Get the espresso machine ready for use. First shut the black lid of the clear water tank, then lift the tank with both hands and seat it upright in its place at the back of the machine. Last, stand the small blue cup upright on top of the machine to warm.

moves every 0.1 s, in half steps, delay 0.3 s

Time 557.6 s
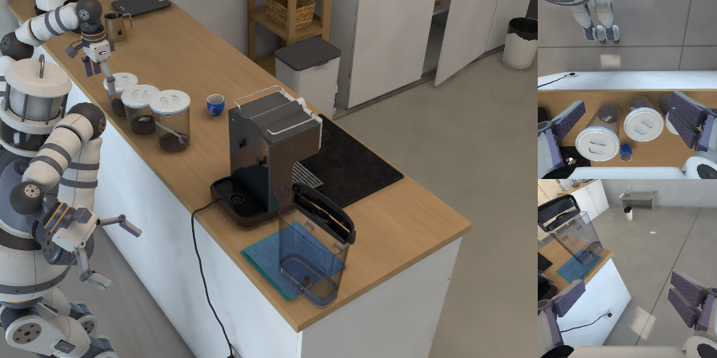C540 R424750476580557482464520409120e393716552 L380748646500600500443500582120e322724655

hold
R515500490502502501500e527498487 L506500495498498499500
R541502474505502504500e570500466 L512502487494494500500
R573502457508504507500e603504445 L521504479492490500500
R601504440513504506500e602508434 L527504472489486501500
R616502436511502499500e579506435 L530502467485484500500
R621502441507500490500e558508444 L536506462482482499500
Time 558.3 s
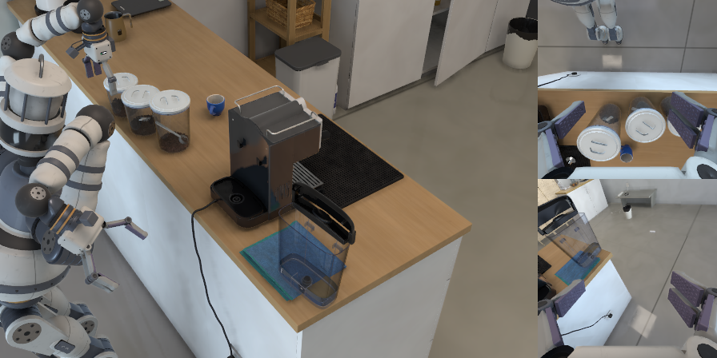C540 R429750472578560482463521410120e399715549 L382749644500600497441503581120e323724654

R612494458504498478500e537506459 L542506456480478498500
R597490476498496470500e522506475 L548508449478474498500
R581484494494496463500e511508497 L552508442475472499500
R570478510491498458500e522520511 L558508438471470498500
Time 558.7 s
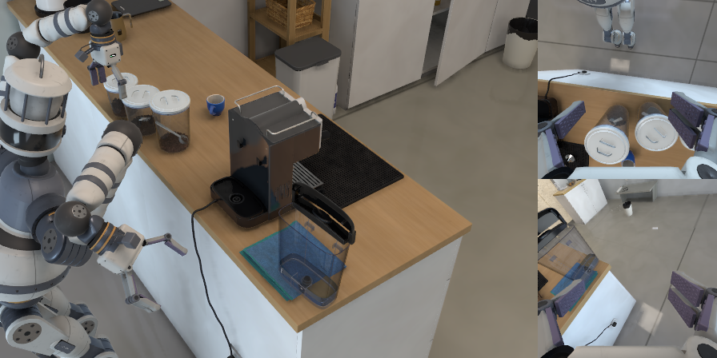C540 R452750460579560486463528412120e417717536 L388749637501599487432511572120e327723653

R566474523492500456500e528530527 L562510437470468497500
R568468532492502456500e518530539 L565508435470466497500e530512503
R572460540494506457500e508532552 L563508435470466497500e531518507
R580452542499510460500e503538563 L563508435470466497500e528516504
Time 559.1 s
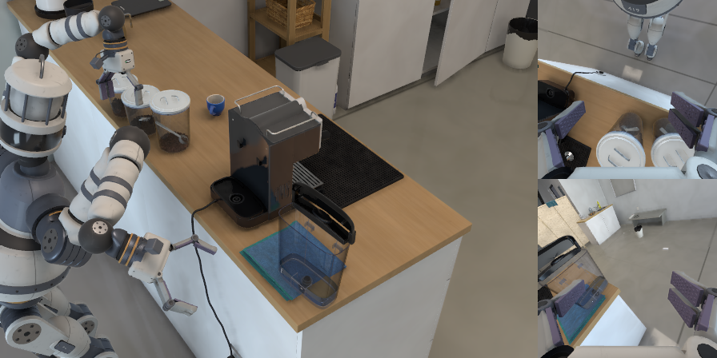C540 R468747460591539487473533410120e421719534 L399751626506595471419522554120e334723651

R590446543504514464500e501546567 L562508437470468495500e523510500
R600442543508518467500e501554569 L565508435470468495500e521508498
R606438545511520470500e501554563 L563506435470468497500e520506497
R609436546514522473500e500548550 L563506435470466497500e520506497
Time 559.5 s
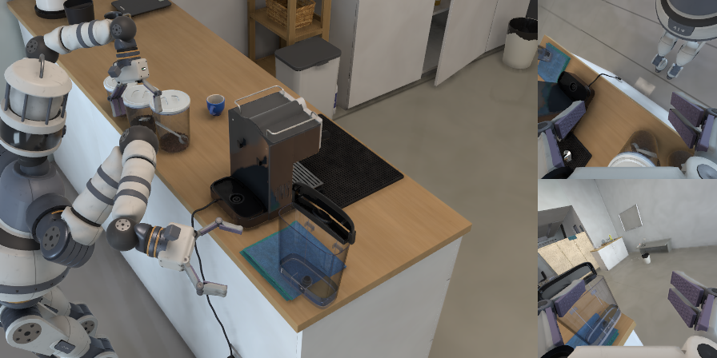C540 R481740466597515483478537410120e424726543 L410753614514589456410530532120e340725651

R611438547515522477500e503538534 L563508435470466495500
R613442549516520482500e504520514 L563508435470468495500
R613444547515516485500e510504493 L562506437471468498500
R611448547513512489500e509478469 L564506437470466497500
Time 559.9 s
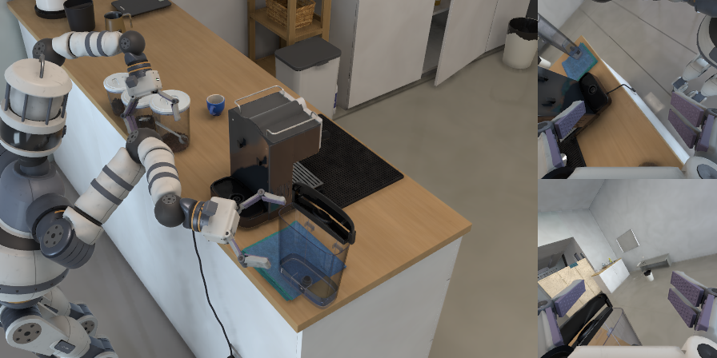C540 R503728474595497470475548416120e425735555 L423754601526578444406534504120e345726650

R604454545510508495500e505456447 L565508435470466497500
R597460545e502438421 L565508435470466495500
R589466545502496501500e502432392 L563506435470466495500
R579470544499488504500e507442369 L562506437472466496500
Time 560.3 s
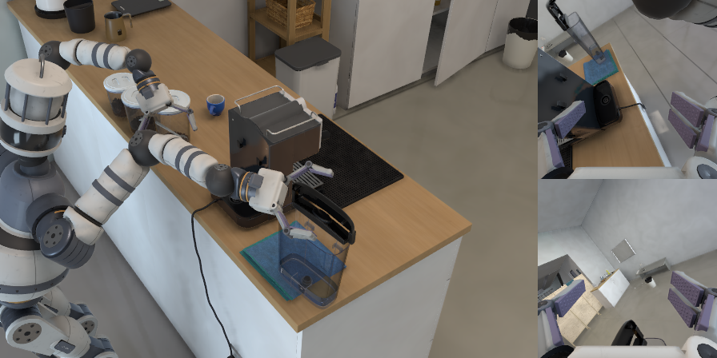C540 R529717484591493458470560426120e426736553 L438756586543564437410532472120e350727647

R568472545496482507500e516468365 L562508437471466498500
R557472541495476509483e526496381 L561506439472468496500
R546482534494472513500 L559508440472468496500
R535490529494466515466 L558506444474470497500
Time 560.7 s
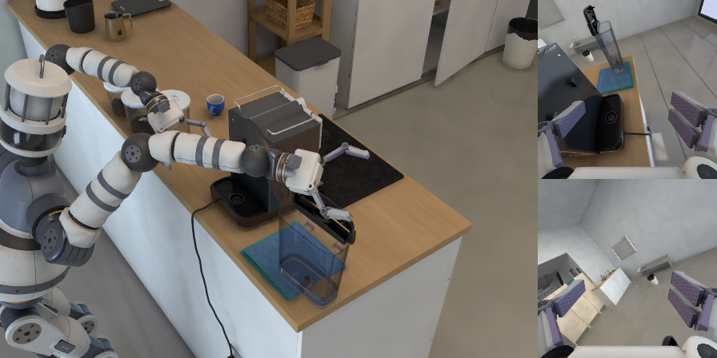C540 R546712493592496460471560425120e427723533 L451758573558551437420525446120e356726641

R521494523494464515500 L550504448476472497500
R507496519493460517460 L544504455478476498500
R493500517493456519468 L538504463482478497500
R478504510494452519475 L534504470486482498500
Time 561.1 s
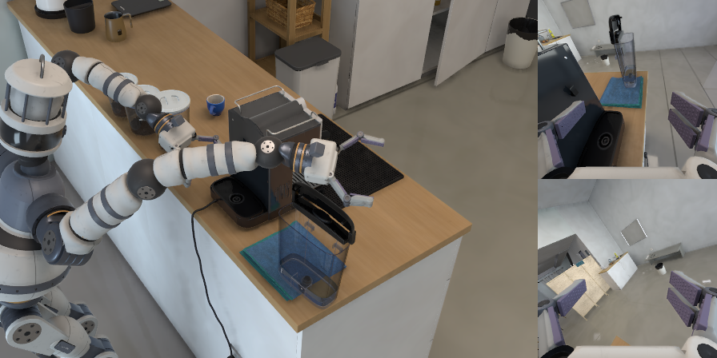C540 R555710500597504478479555419110e433725512 L463759561572539442433513426120e363724629

R464506508496450520500 L527502472488486497500
R450508506496452520477 L521502477490488497500
R439512509496454522500e490514449 L515502485494492498500
R427516508496458522500e492516441 L506500493496496499500
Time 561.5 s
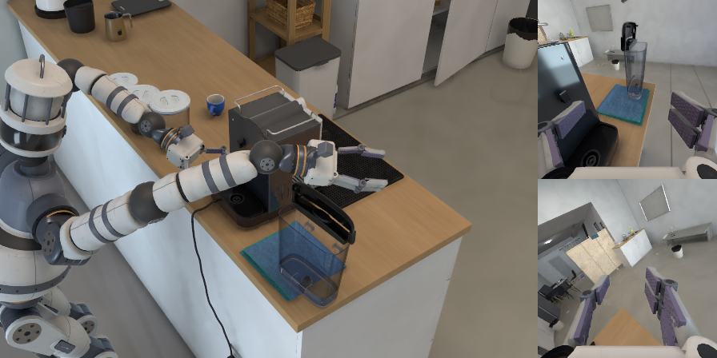C540 R553711503598517507497550413051e436730499 L470760554579532448445503417120e368724618

R422520504495464524483e492530441
R416522503495472524500e494534442
R415522500494480521477e495536444
R414524502492488521500e494536450
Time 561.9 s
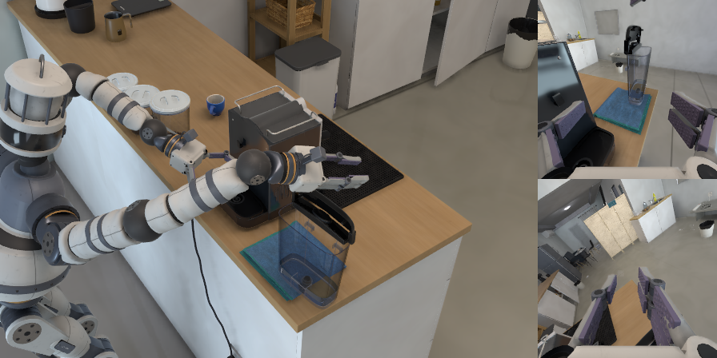C540 R543714505590530532514549414034e434733488 L473760551582529451449501414120e370725612

R424522503493494519500e494530463
R441518504492500514500e495520476 L500500500
R460516501493502510500e498512487
R477508500496500507500
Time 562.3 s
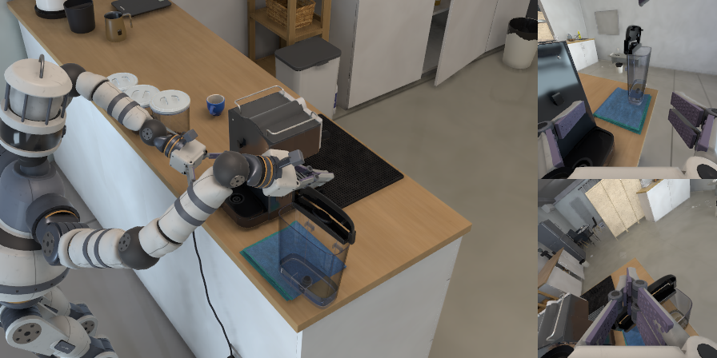C540 R524719505579545543519548414000e433741476 L473760551582529451449500414120e370725613

hold
hold
hold
R511504512
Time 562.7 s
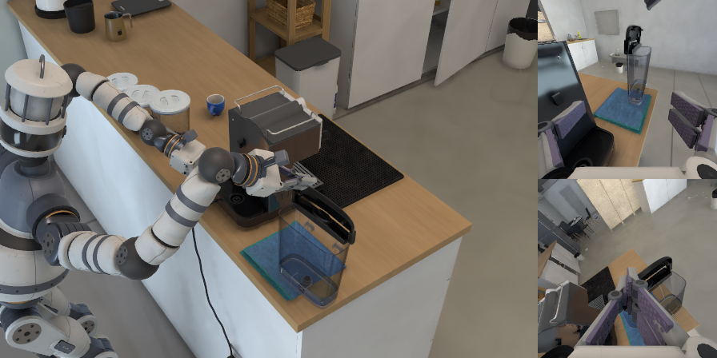C540 R517721506576551541516546413000e432744472 L473760551582529451449500414120e370725613

R523506521e517500521
R538510536e525500534 L500500500
R548512543e530500546
R551516546e528500548
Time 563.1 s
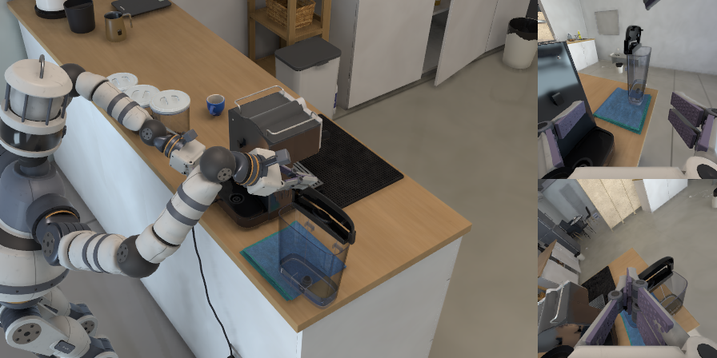C540 R518721507576551541516546413000e432744472 L473760551582529451449501414120e370725613

R546522542501500498500
R532530532
R518536518
R500534500
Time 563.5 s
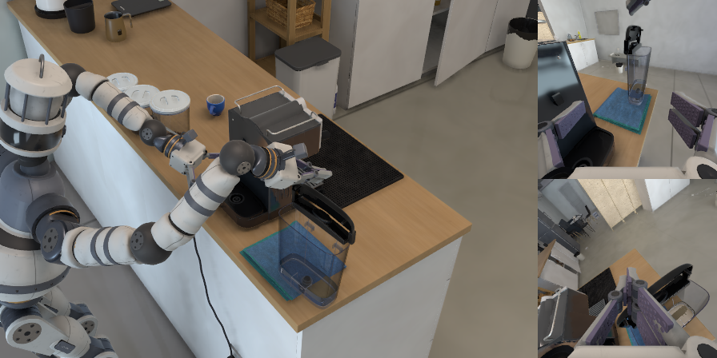C540 R527724516575552541516546413000e438743481 L473760551582529451449501414120e370725612

R485528485
R472518475
R465512469
R462514466
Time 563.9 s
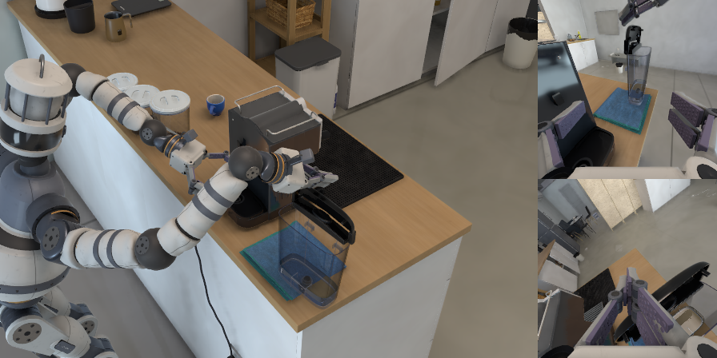C540 R530731518576551541517546413000e440747481 L473760551582529451449500414120e370725612

R464516465
R464520465
R466524467
R469526472
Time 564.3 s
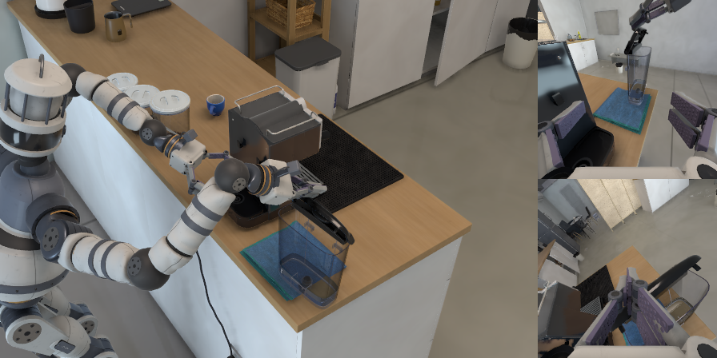C540 R523734512576550541517546413000e437753472 L473760551582529451449500414120e370725613

R476528476
R482528482
R488528490
R495528496
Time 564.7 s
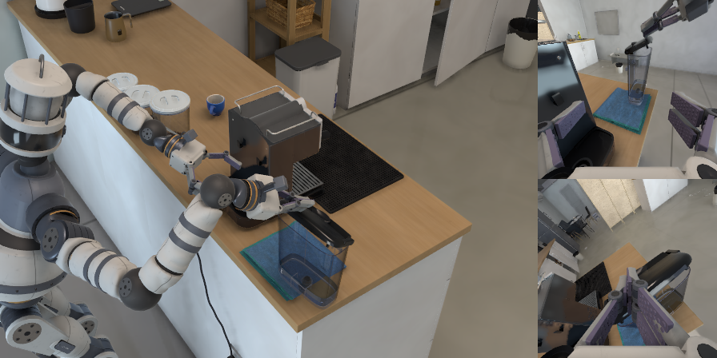C540 R517739506576550541517546413000e433759464 L473760551582529451449500414120e370725613

R500526500
R503526503
R506530502
R506532500
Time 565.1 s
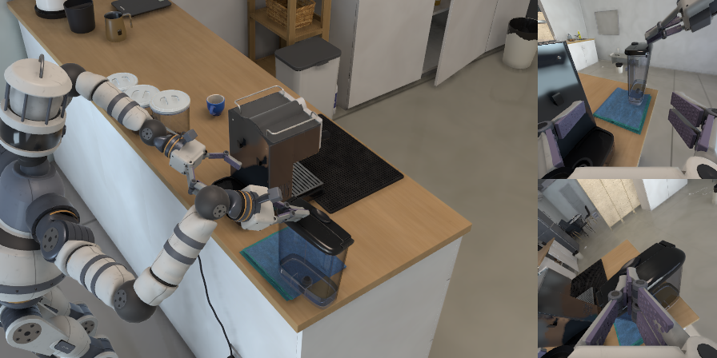C540 R514744504576550541517546413000e430764460 L473760551582529451449501414120e370725613

R508532500
R511532499496500505500
hold
hold
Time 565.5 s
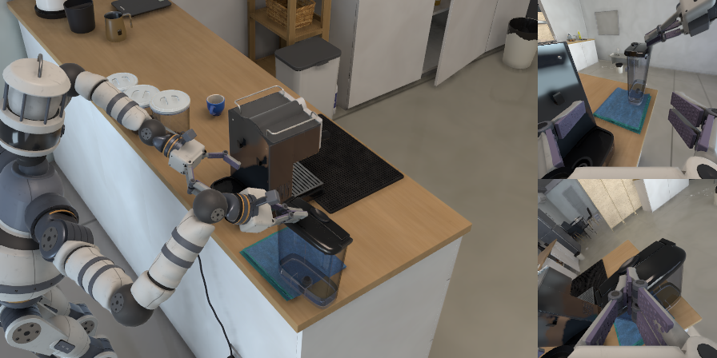C540 R514745505577548542518547413000e429766459 L472760552582529451449500414120e370725613

hold
hold
hold
L509500496
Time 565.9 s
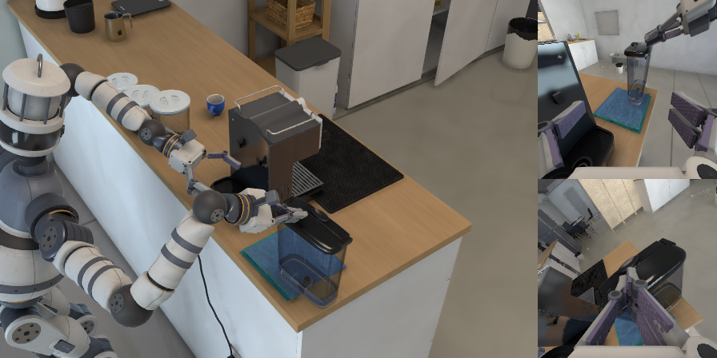C540 R514745505577548542518547414000e429766458 L472760552582529451449500414120e370725613

L511500497
hold
hold
hold
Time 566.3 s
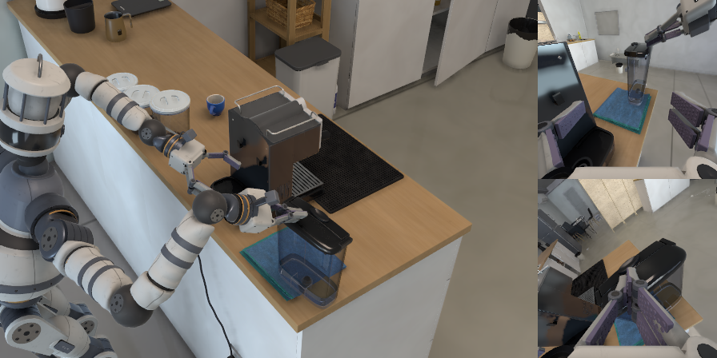C540 R513745505577548542518547414000e429766458 L473760551582529451449500414120e370725612

R511520497
R512506495
R512486489
R512472481501500504500
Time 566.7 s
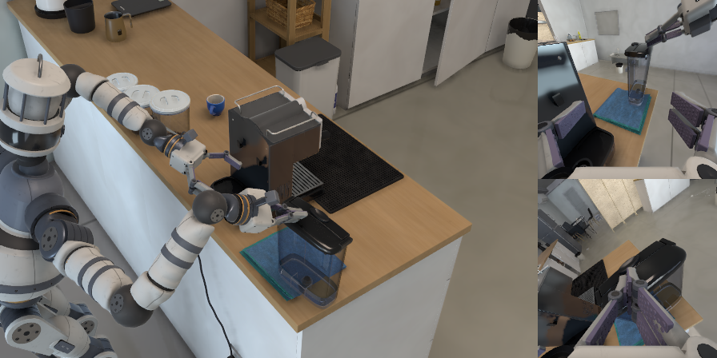C540 R514745505577548542518547414000e429766458 L473760551582529451449500414120e370725612

R518476459507500504500
R524494440510500507500
R532516424514500508500
R539532416516500509500
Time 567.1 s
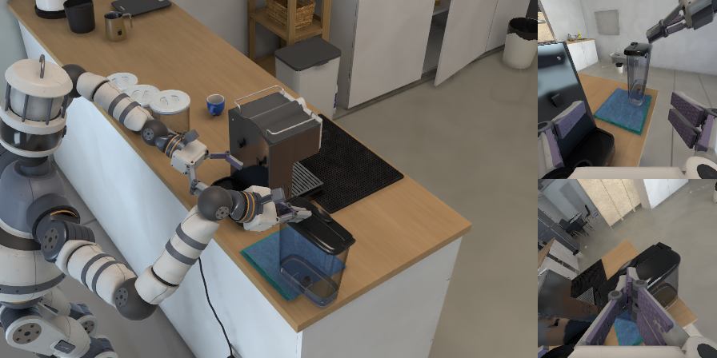C540 R516741502575551542517547414000e431763461 L474760551582529451449501414120e370725612

R542546419520504510500
R540556433521508512500
R538574455523512513500
R536588475525516515500
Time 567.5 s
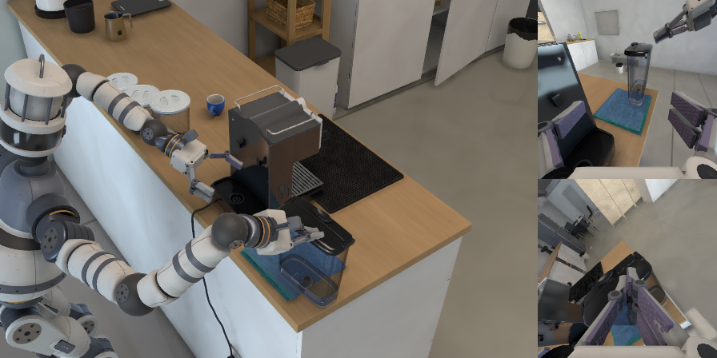C540 R522745486571550549514557419000e431761462 L474760551582529451449501414120e370725612

R535600487527518516500
R533602493529520517500
R533602495529520517500
R531598501527516516500
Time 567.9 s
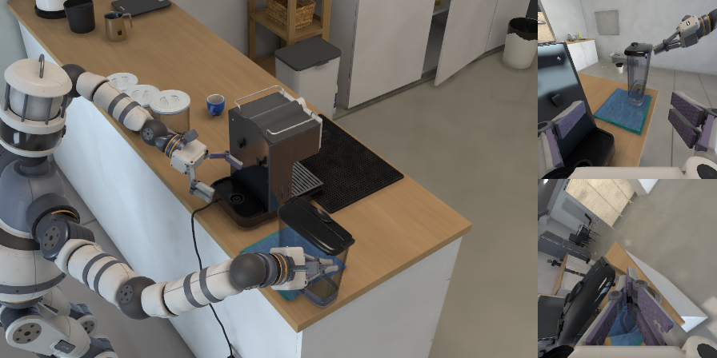C540 R530760478571549551502571430000e432764462 L474760551582529451449501414120e370725612

R530584511519512512500
R529570521512506508500
R528556533
R524548538501498502500
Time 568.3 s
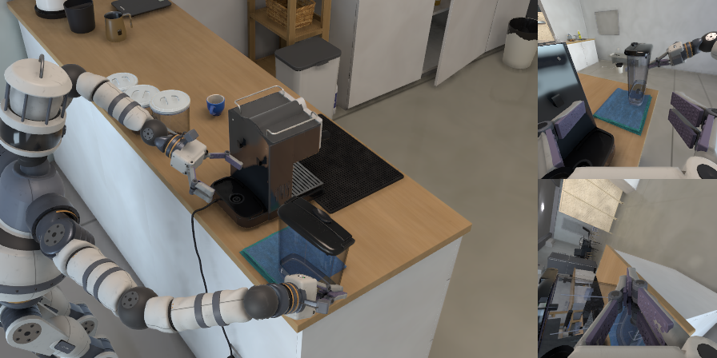C540 R536780478571547552486582445000e431770460 L474760551582529451449501414120e370725612

R516538538499496502500
R508528538499492502500
R496516534500490500500
R487508532500490500500
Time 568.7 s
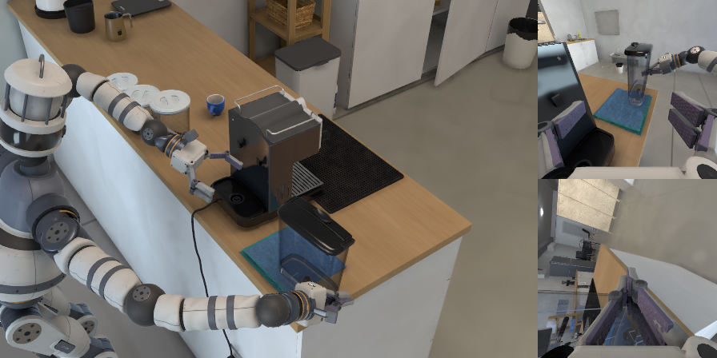C540 R542790484570547553483584448000e434771463 L474760551582529451449501414120e370725612

R481504530500490500500
R480502532500488500500 L500500500
R478500531500490500500
R476500533500494500500
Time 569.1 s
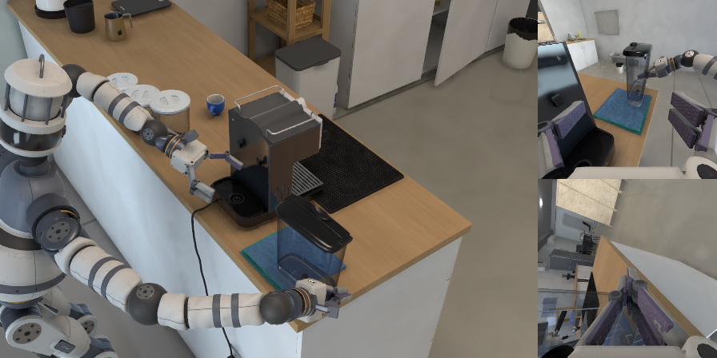C540 R541793491567547558486584448000e435772464 L474760551582529451449501414120e370725612

R472500533500496500500
R470500533
R470500533
R470500533
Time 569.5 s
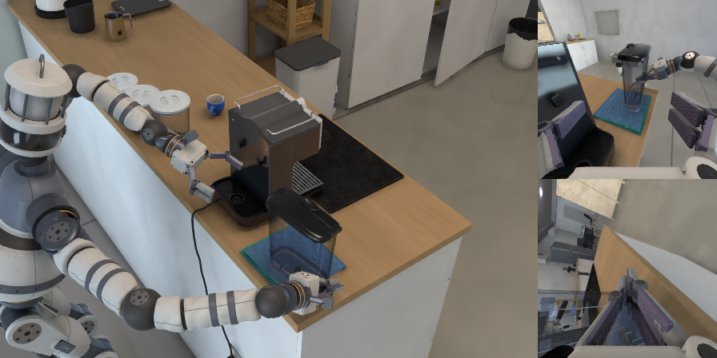C540 R536793497564547561489584447000e433773462 L474760551582529451449501414120e370725612

R470500533
R470500533
R469500535
R470500533
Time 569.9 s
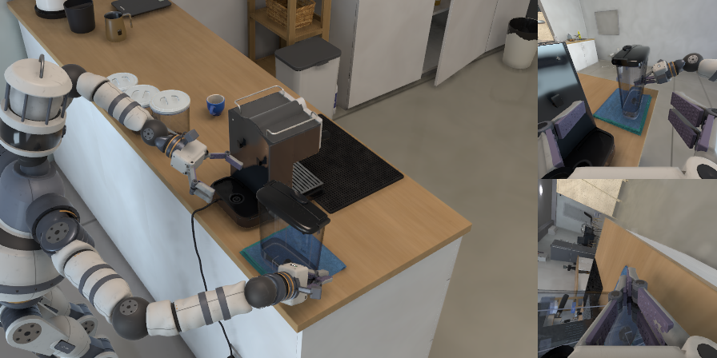C540 R530793503564547561490584447000e428775457 L474760551582529451449501414120e370725612

R473500530
R476498526502500501510
R483492516502500501508
R493484502502498499520
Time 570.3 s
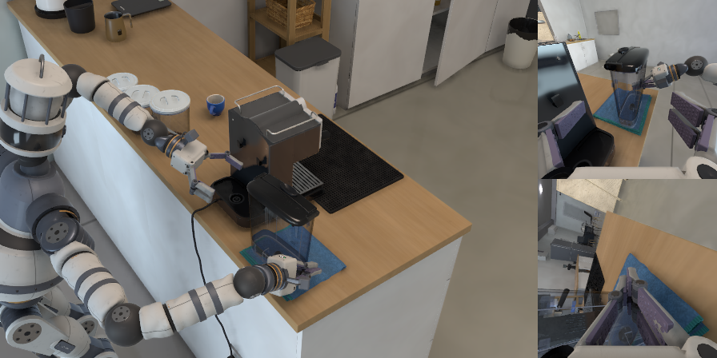C540 R524793510564547561490584447000e424776454 L474760551582529451449501414120e370725612

R502466486504498495500
R507450477505498491537
R508432473503498488500
R509418478500496485540
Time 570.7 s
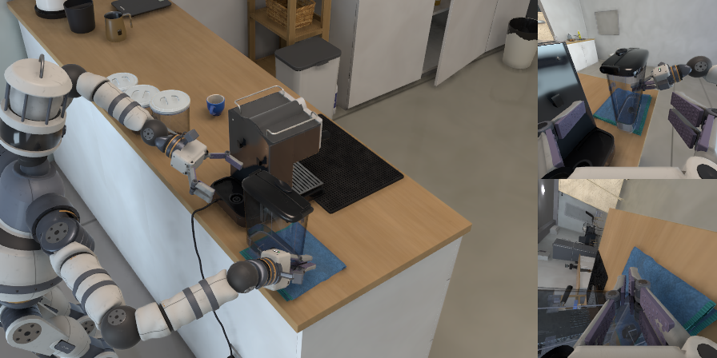C540 R521791512564546562491585448010e423777453 L474760551582529451449501414120e370725612

R507410481499494483531
R507408483497492480531
R504412487496492478500
R498418493492492477512
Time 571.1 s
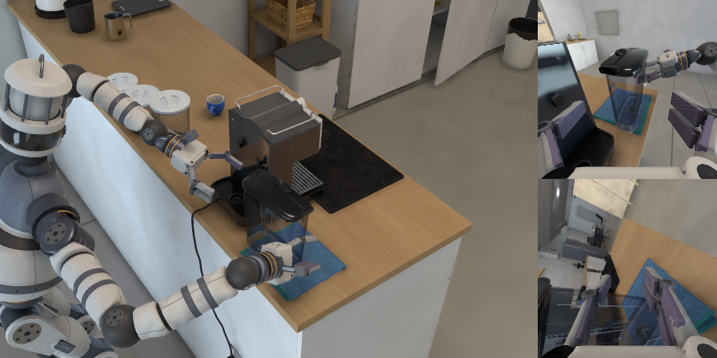C540 R523776507566539564499586449055e423776453 L474760551582529451449501414120e370725612

R490436505488492476500
R483452516483490472511
R477468522479488471500
R474474524479488473505
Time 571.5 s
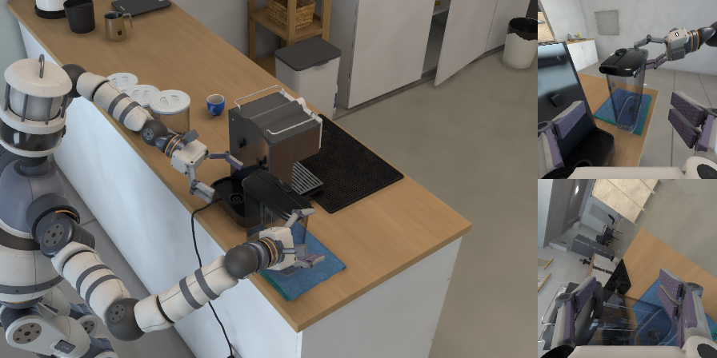C540 R523759505567532567515582445096e426773455 L474760551582529451449500414120e370725612

R479480521483488479500
R485486516488492484500
R493494508492494491500
R497498503497498497500
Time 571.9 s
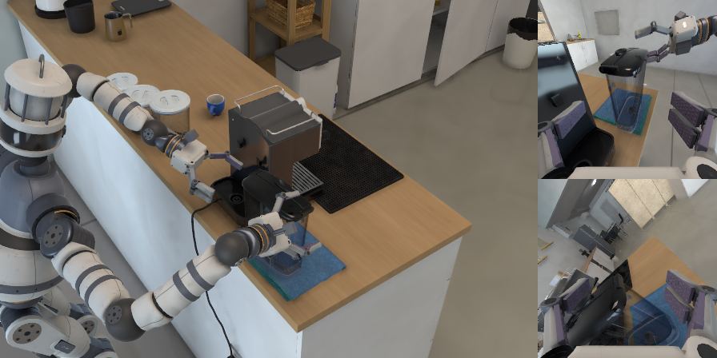C540 R518752510568528568534569437110e425773455 L474760551582529451449500414120e370725612

hold
hold
hold
R498500506500500500497 L512504495497500497493
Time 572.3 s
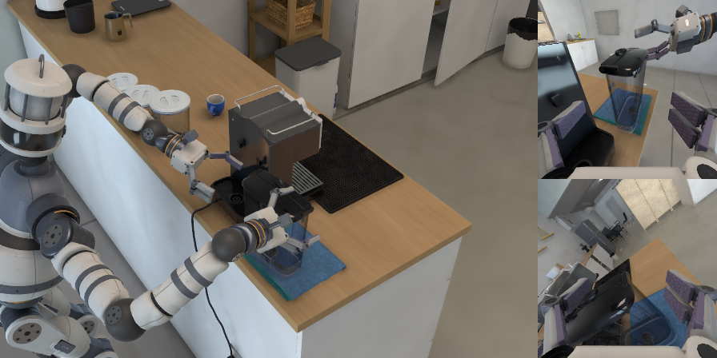C540 R517751511567528569540564435110e425773455 L474760551582529451449501414120e370725612

R496502513502502501495 L526510491494502492479
R494506519 L542514483491506487500
R492512521501502502493 L552516480490506485470
R491518516 L552516478491504487500
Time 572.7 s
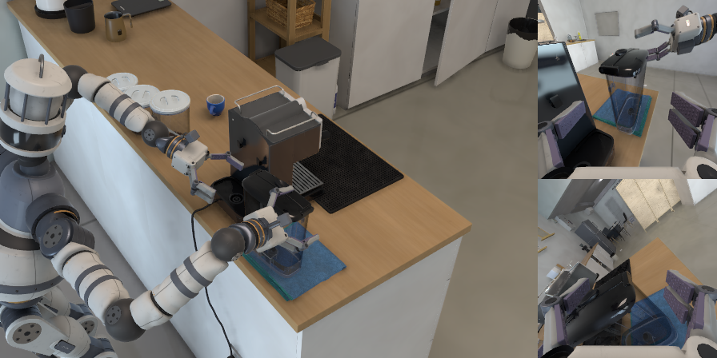C540 R517751512567528568540564435110e425773455 L475761550582527450448500414120e371726612

R492518512 L545512480495502490500
R494512507 L527508487
L510504495499502498500e515530506
R500500500 Le509520513
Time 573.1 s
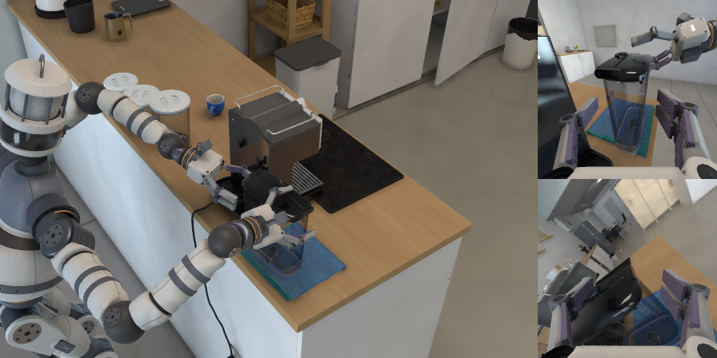C540 R515753515568528568538565435101e424774454 L485764547583517446446500416089e381739614

L499498502498500499500
Le505514512
R500502500
Le507518512
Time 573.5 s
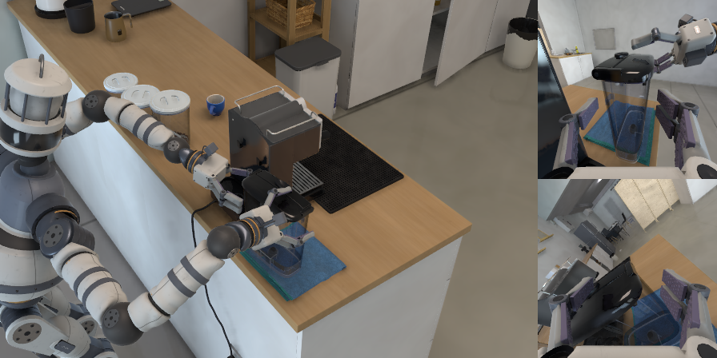C540 R515754516568528568538565435101e423775453 L487764546582516446445500417089e384746613

R500500500500500500494 L502498499501500498493
R498504501 L510502495
R498504501500500500483 L515502490500500500481
L511502491e506508485
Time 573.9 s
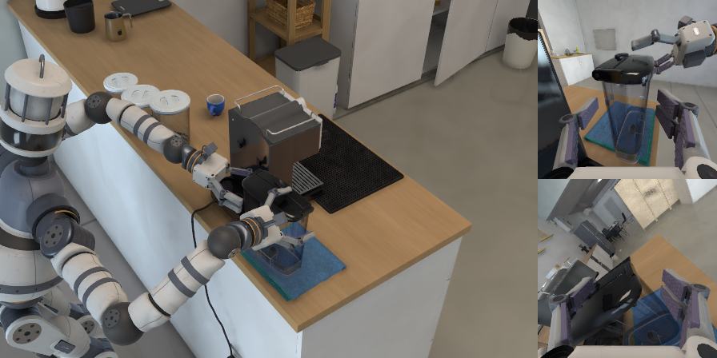C540 R515755516568528568538565435101e424775454 L487764545583516446445500416089e385748615

R500504500 L506500495e503508497
Le500504500
hold
hold
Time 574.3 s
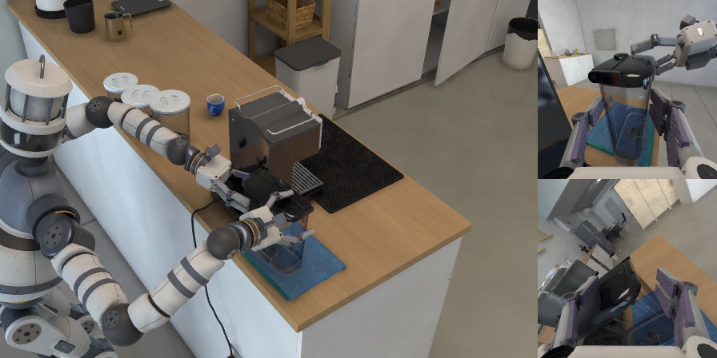C540 R515755516568528568538565435084e423775453 L490765544583516446445500416070e386750613

R500502500498500499491 L500502500500500500489
hold
hold
hold
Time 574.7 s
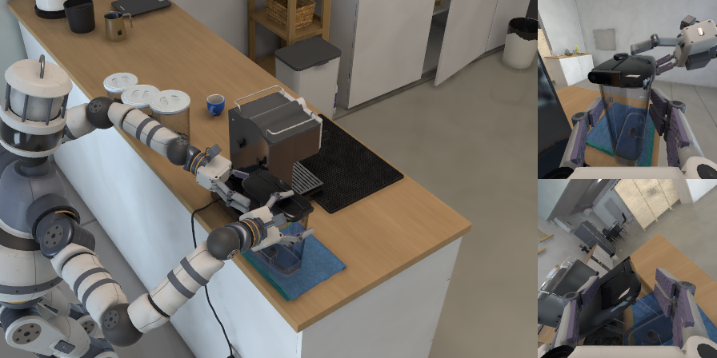C540 R514755516568528568538566435085e423775453 L490765544583515446445500416070e386751613

hold
hold
R501504502
hold
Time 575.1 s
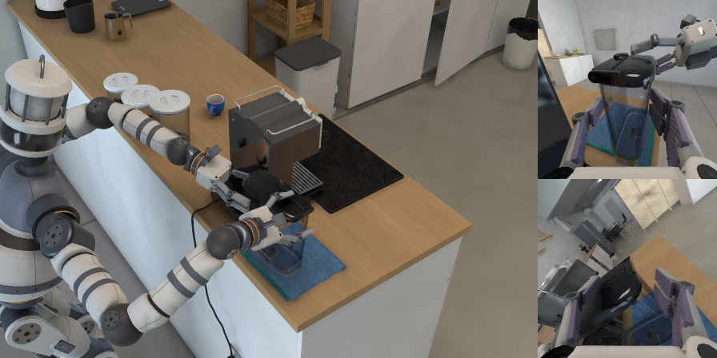C540 R514755516568527568539565434082e423775453 L490765544583515446445500416069e386751613

hold
hold
hold
L498500499
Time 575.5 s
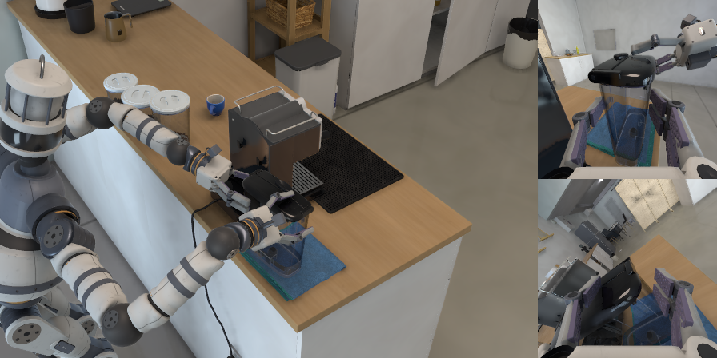C540 R514755516568527568539565434081e423775453 L490765544583515446445500416069e386751613

L496500501
hold
hold
hold
